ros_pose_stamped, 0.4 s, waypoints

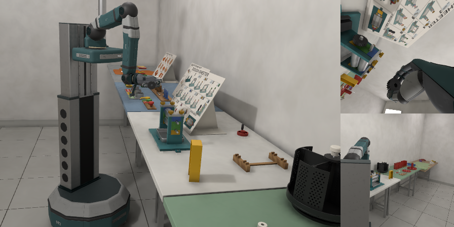R 606 -158 1095, 65 -76 -1, 75 64 17, 33, tips 16 22 124, 21 70 125, 4 71 125. Base. Camera 1537 -1463 1389, -51 82 -26, 84 54 6
pose: {position: {x: 0.6062, y: -0.1582, z: 1.0950}, orientation: {x: 0.352, y: 0.619, z: -0.240, w: 0.660}}
gripper: {position: 0.0332}
thumb: {thumb_x: 0.0157, thumb_y: 0.0225, thumb_z: 0.1241}
index: {index_x: 0.0213, index_y: 0.0703, index_z: 0.1253}
middle: {middle_x: 0.0042, middle_y: 0.0710, middle_z: 0.1249}
base: {forward: 0.0000, left: 0.0000, turn_left: 0.000}

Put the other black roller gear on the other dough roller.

pose: {position: {x: 0.6373, y: -0.0869, z: 1.0089}, orientation: {x: 0.316, y: 0.643, z: -0.191, w: 0.671}}
gripper: {position: 0.0186}
thumb: {thumb_x: 0.0172, thumb_y: 0.0426, thumb_z: 0.1191}
index: {index_x: 0.0205, index_y: 0.0565, index_z: 0.1221}
middle: {middle_x: 0.0047, middle_y: 0.0651, middle_z: 0.1234}
